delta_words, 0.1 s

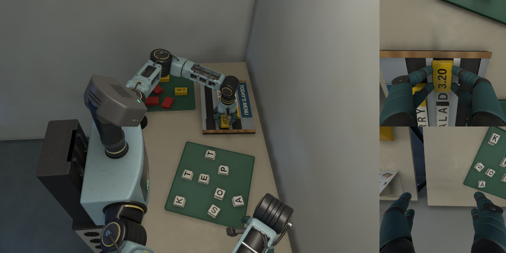R 183 860 245, 0 100 0, -8 0 100, 112, tips 19 -66 131, 19 66 131, -19 66 131, -19 -66 131. L 166 1108 876, 0 100 0, -100 0 -2, 30, tips 19 22 131, 19 -24 131, -19 -24 131, -19 22 131. Base. Camera 1162, 0 80 60, 100 0 0

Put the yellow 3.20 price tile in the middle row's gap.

R right 0 tipaway 0t500500500i500500500m500500500r500500500 L left 2 down 13 close 14t500493498i500514496m500512496r500487497 B500500500
